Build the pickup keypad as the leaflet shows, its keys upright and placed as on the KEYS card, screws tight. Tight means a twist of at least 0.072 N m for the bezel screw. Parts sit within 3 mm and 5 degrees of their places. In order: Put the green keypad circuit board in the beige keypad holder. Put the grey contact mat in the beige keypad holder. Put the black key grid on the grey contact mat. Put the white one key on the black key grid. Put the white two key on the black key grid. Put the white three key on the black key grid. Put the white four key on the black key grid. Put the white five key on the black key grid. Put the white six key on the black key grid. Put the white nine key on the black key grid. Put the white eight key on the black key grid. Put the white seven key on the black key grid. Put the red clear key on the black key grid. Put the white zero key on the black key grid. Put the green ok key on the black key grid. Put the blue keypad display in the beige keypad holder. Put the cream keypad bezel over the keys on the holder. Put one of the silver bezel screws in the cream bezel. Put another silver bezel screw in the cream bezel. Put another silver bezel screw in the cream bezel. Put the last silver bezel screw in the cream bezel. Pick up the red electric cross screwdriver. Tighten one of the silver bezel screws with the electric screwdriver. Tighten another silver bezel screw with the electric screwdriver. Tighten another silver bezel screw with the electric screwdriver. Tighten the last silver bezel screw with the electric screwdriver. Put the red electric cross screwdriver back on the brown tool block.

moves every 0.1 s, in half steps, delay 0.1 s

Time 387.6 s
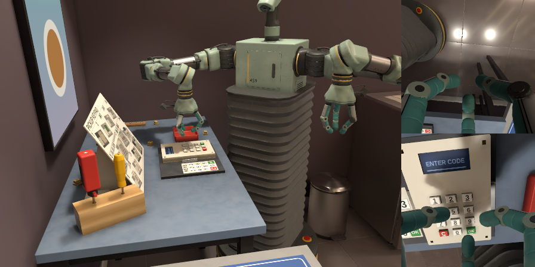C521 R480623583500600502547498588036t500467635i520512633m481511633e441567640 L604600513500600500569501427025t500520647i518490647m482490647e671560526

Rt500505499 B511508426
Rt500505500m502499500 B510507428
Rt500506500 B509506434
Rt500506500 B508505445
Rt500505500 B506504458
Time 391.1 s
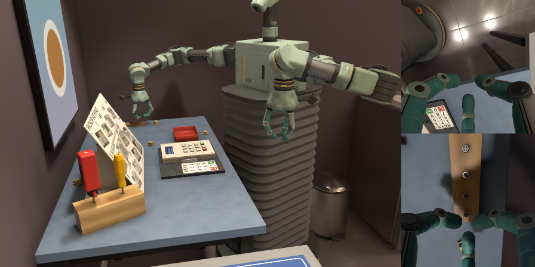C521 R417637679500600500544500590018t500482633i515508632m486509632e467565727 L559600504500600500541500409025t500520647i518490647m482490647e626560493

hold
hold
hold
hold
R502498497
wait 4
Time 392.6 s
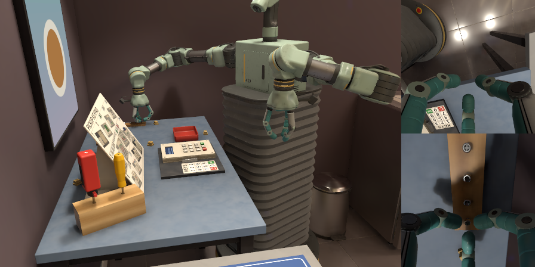C521 R417642678500600500544500590018t500482633i515508632m486509632e466566726 L559600504500600500541500409025t500520647i518490647m482490647e626560493

hold
hold
Rt500504500i497498500m503498500
Rt500505500i496498500m504497500
Rt500505500i496498500
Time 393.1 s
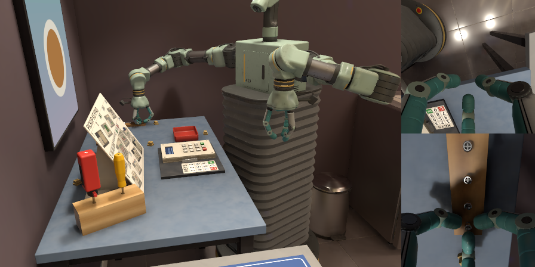C521 R417644678500600500544500590017t500483633i514508633m486509632e466567726 L560599504500600500541500409025t500520647i518490647m482490647e626560493

Rt500505500i496498500m504497500
Rt500505500i496498500m504498500
Rt500505500i496497500m504498500
Rt500501499i498499499m501499499
R502498501t500501498i497498497m503498497
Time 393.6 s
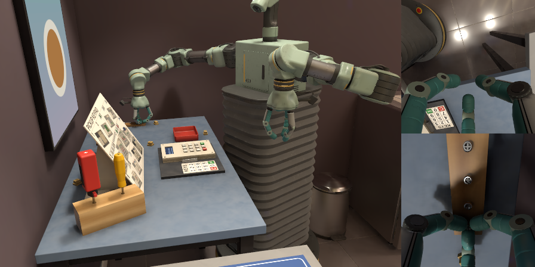C521 R417644678500600500544500590005t500490633i510506634m490506633e466567726 L559599504500600500541500409025t500520647i518490647m482490647e626560493

hold
hold
Ri498499498m502499498
hold
hold
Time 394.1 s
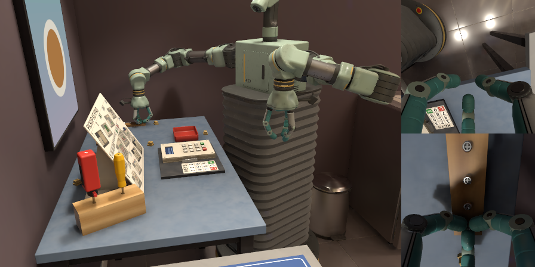C521 R417644678500600500544500590005t500490633i509505632m491505632e466567726 L559599504500600500541500409025t500520647i518490647m482490647e626560493

hold
R502494501
R502480501
R504464498
R516456480
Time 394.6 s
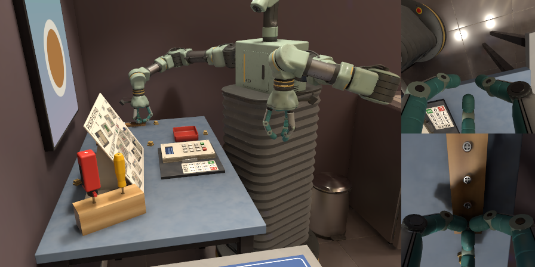C521 R417643678500600500544500590005t500490633i509505632m491505632e466567726 L559600504500600500541500409025t500520647i518490647m482490647e626560493

R534458458
R558470430
R574482410
R584490395e472504459
R589492392e468504451
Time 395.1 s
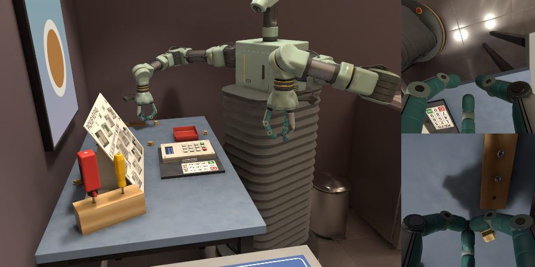C521 R426636666500600500544500590005t500490633i509505632m491505632e465565725 L560599504500600500541500409025t500520647i518490647m482490647e626560493

R590492390
R589492392
R589492392
R589492392
R589494392
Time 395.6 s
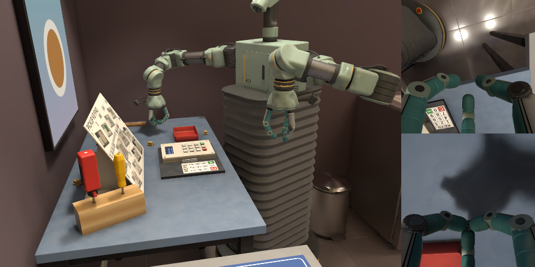C521 R444635643500600500544500590005t500490633i509505632m491505632e458567713 L560600504500600500541500409025t500520647i518490647m482490647e626560493

R589494392
R589492392
R589492392
R589492392
R589494392
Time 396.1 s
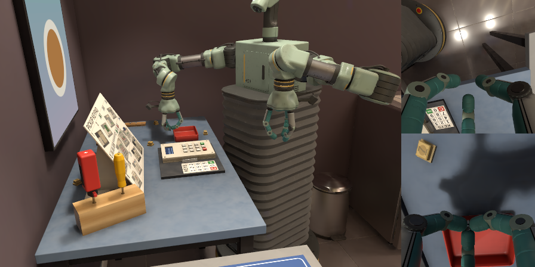C521 R461634620500600500544500590005t500490633i509505632m491505632e450571692 L560600504500600500541500409025t500520647i518490647m482490647e626560493

R589494392
R589492392
R589492392
R588492393
R588492393
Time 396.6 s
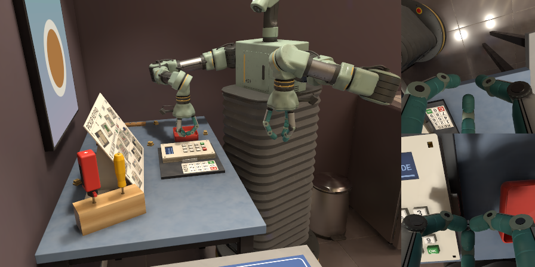C521 R479633596500600500544500590005t500490633i509505632m491505632e449574662 L560600504500600500541500409025t500520647i518490647m482490647e626560493

R588492393
R588492393
R587494395
R584494400
R577496410
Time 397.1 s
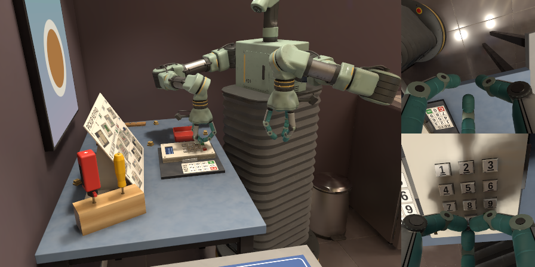C521 R497632573500600500544500590005t500490633i509505632m491505632e456575633 L560600503500600500541500409025t500520647i518490647m482490647e626560493

R554506435
R533516462t500502498i498499499m501499500
R515516486
hold
hold
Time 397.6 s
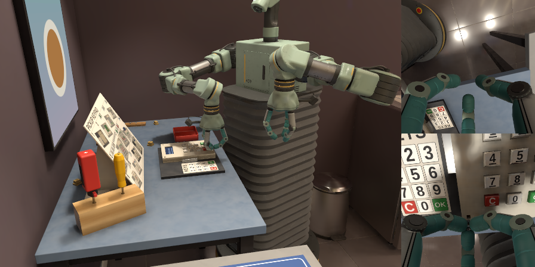C521 R506634561500600500544500590005t500490632i509506632m490505633e465576619 L560600504500600500541500409025t500520647i518490647m482490647e626560493

hold
Rt500501499m503499498
hold
R501498503
R499498504
R498498506
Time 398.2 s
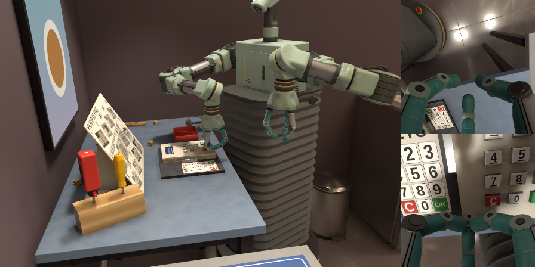C521 R506635561500600500544500590005t500490632i509506632m490506632e465576618 L560600503500600500541500409025t500520647i518490647m482490647e626560493

R498498506
hold
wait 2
R501500503
R501504503
R501506503
